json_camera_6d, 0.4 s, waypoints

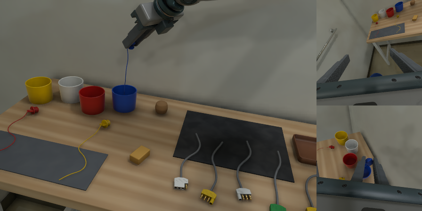R -77 -184 803, -55 31 78, 71 -32 63, 23. L -316 95 156, -30 1 95, 91 31 28, 128. Camera 482, 6 -86 -51
{"right": {"position": [-0.077, -0.184, 0.803], "rotation": [-0.445, -0.895, 0.038, 0.707, -0.325, 0.628], "gripper": 0.023}, "left": {"position": [-0.316, 0.095, 0.156], "rotation": [0.296, -0.949, 0.105, 0.906, 0.314, 0.283], "gripper": 0.128}}

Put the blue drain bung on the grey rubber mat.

{"right": {"position": [-0.074, -0.179, 0.807], "rotation": [-0.446, -0.894, 0.038, 0.707, -0.326, 0.628], "gripper": 0.000}, "left": {"position": [-0.316, 0.095, 0.157], "rotation": [0.297, -0.949, 0.104, 0.906, 0.314, 0.284], "gripper": 0.128}}
